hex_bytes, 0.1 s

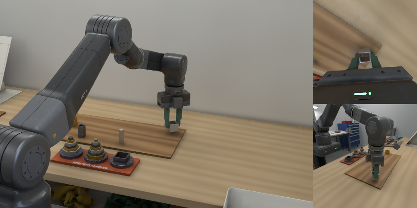R 77 628 1392, 0 100 0, 94 0 35, 33. Base. Camera 1476, 1 37 93, 100 -3 0

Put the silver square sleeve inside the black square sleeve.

75E735795801801897C99800800800
